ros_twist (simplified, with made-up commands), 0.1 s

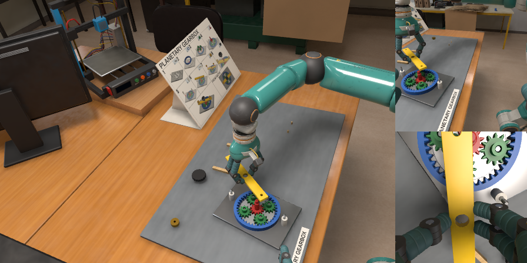R 552 -154 825, 0 0 -100, 80 60 0, 20, tips 0 -18 145, 12 19 147, -12 19 147. L 374 170 958, -4 -96 -26, -100 5 -5, 126, tips 0 75 145, 12 -74 147, -12 -74 147. Base. Camera 474 504 1575, 22 -73 -65, -97 -20 -12

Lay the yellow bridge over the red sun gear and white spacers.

right_twist: {linear: {x: -0.091, y: 0.170, z: -0.002}, angular: {x: -0.01, y: -0.01, z: 1.17}}
right_gripper: {position: 0.005}
right_thumb: {thumb_x: 0.000, thumb_y: 0.000, thumb_z: 0.000}
right_index: {index_x: 0.000, index_y: 0.000, index_z: 0.000}
right_middle: {middle_x: 0.000, middle_y: 0.000, middle_z: 0.000}
left_twist: {linear: {x: 0.000, y: 0.000, z: 0.000}, angular: {x: 0.00, y: 0.00, z: 0.00}}
left_gripper: {position: 0.126}
left_thumb: {thumb_x: 0.000, thumb_y: 0.000, thumb_z: 0.000}
left_index: {index_x: 0.000, index_y: 0.000, index_z: 0.000}
left_middle: {middle_x: 0.000, middle_y: 0.000, middle_z: 0.000}
cmd_vel: {linear: {x: 0.000, y: 0.000}, angular: {z: 0.00}}
